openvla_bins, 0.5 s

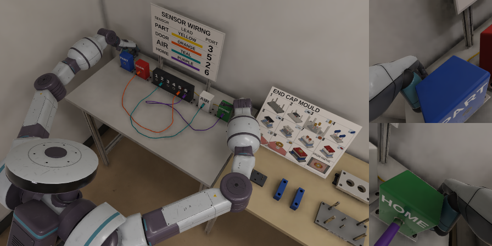R 305 -41 1522, -3 57 82, 48 -72 51, 8, tips 24 38 133, 26 79 135, 9 54 93. L -343 -416 1760, 2 60 80, -71 57 -41, 8, tips 24 -39 133, 26 -79 135, 9 -54 93. Base. Camera 1183, 5 -59 -80

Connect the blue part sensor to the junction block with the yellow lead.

128 128 128 128 128 128 3 128 133 128 129 124 128 128 128 128 128 128 129 128 128 128 6 128 125 128 129 131 128 128 128 128 128 128 128
